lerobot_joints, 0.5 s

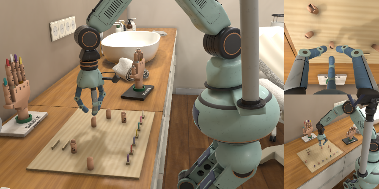R joints -26 29 101 -5 42 -30, 436 226 76, 0 1 -100, 50 86 1, 28, tips 0 -23 146, 19 11 146, -19 11 146. Torso joints 272. Base. Camera 150 1108 482, 12 -93 -36, -99 -12 -1
{"j1.pos": -26.5, "j2.pos": 29.0, "j3.pos": 101.2, "j4.pos": -5.0, "j5.pos": 42.5, "j6.pos": -29.7, "grip.pos": 20, "thumb_x.pos": 0.0, "thumb_y.pos": -22.8, "thumb_z.pos": 146.4, "index_x.pos": 18.8, "index_y.pos": 10.7, "index_z.pos": 146.3, "middle_x.pos": -19.3, "middle_y.pos": 10.9, "middle_z.pos": 146.2, "t1.pos": 272.0, "forward.pos": 0.0, "left.pos": 0.0, "turn_left.pos": 0.0}

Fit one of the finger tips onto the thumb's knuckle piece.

{"j1.pos": -26.5, "j2.pos": 30.8, "j3.pos": 101.5, "j4.pos": -5.2, "j5.pos": 40.4, "j6.pos": -29.4, "grip.pos": 20, "thumb_x.pos": 0.0, "thumb_y.pos": -23.6, "thumb_z.pos": 146.3, "index_x.pos": 18.4, "index_y.pos": 11.0, "index_z.pos": 146.4, "middle_x.pos": -20.1, "middle_y.pos": 11.3, "middle_z.pos": 146.2, "t1.pos": 272.0, "forward.pos": 0.1, "left.pos": 0.0, "turn_left.pos": 0.0}
